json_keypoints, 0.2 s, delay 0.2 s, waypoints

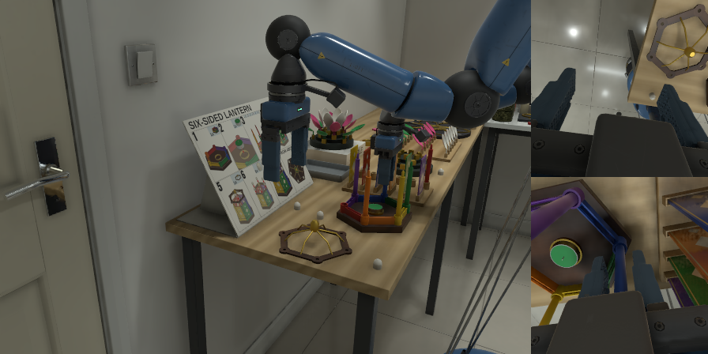R 411 -23 87, -1 0 -100, 0 -100 0, 30. L 483 417 235, 0 0 -100, 0 -100 0, 94. Base. Camera 126 1092 489, 48 -81 -34, -86 -51 0
{"right": {"points": [411.8, -23.6, 206.7, 411.0, 1.7, 86.8, 410.9, -48.3, 86.6]}, "left": {"points": [482.6, 417.3, 354.5, 482.5, 360.3, 234.5, 482.5, 474.3, 234.5]}, "base": [0.0, 0.0, 0.000]}

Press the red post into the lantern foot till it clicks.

{"right": {"points": [409.4, -27.9, 287.3, 409.7, -3.1, 167.3, 409.5, -53.0, 167.3]}, "left": {"points": [482.7, 417.4, 354.9, 482.7, 360.4, 234.9, 482.7, 474.4, 234.9]}, "base": [0.0, 0.2, -0.001]}
